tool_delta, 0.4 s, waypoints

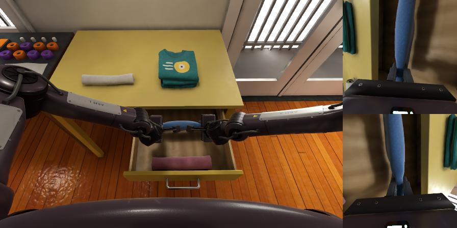R 140 670 386, -11 78 61, -1 -61 79, 15. L -52 671 383, 9 78 61, 2 62 -79, 15. Base. Head 0 56. Camera 1420, 0 83 55, 100 0 0

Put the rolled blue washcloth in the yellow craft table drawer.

R498455508509500500495 L500544507490500499494
